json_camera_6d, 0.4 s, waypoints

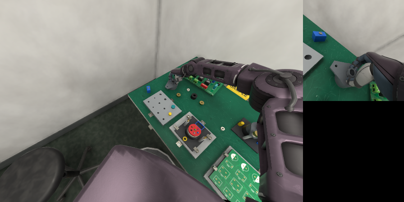R 136 -120 628, 0 55 84, -51 -72 47, 25, tips 13 21 105, 20 58 106, 5 58 105, -8 34 55, -18 33 50. Base. Camera 1258, 0 -54 -84
{"arm": {"position": [0.136, -0.120, 0.628], "rotation": [-0.860, 0.428, -0.279, -0.511, -0.721, 0.468], "gripper": 0.025, "thumb": [0.013, 0.021, 0.105], "index": [0.020, 0.058, 0.106], "middle": [0.005, 0.058, 0.105], "ring": [-0.008, 0.034, 0.055], "little": [-0.018, 0.033, 0.050]}, "base": [0.000, 0.000, 0.000]}

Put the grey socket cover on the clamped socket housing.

{"arm": {"position": [0.136, -0.120, 0.628], "rotation": [-0.860, 0.427, -0.280, -0.511, -0.721, 0.468], "gripper": 0.005, "thumb": [0.013, 0.026, 0.104], "index": [0.019, 0.050, 0.105], "middle": [0.005, 0.052, 0.106], "ring": [-0.009, 0.034, 0.055], "little": [-0.018, 0.033, 0.050]}, "base": [0.000, 0.000, 0.000]}
